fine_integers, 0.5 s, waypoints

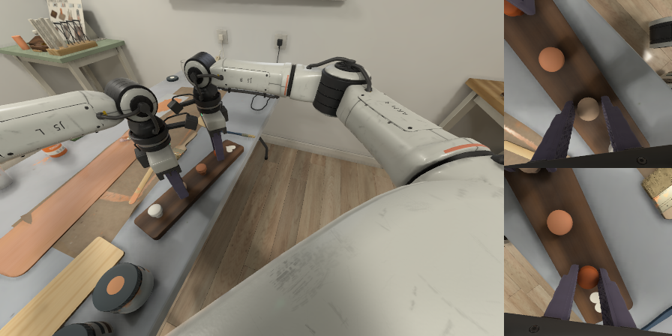R 558 -158 40, 0 0 -100, 99 -12 0, 30. L 481 -7 40, 0 0 -100, -100 -2 0, 42. Base. Camera 137 -40 438, 57 -34 -75, -51 -86 0
55850,-15791,3976,-23468,-20867,40,2997,48095,-651,4015,22399,-21962,-20,4192,0,0,0

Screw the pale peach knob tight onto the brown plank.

55848,-15791,3973,-30990,-5171,25,0,48021,-590,4008,30690,-6589,-27,4191,-10,-4,-3
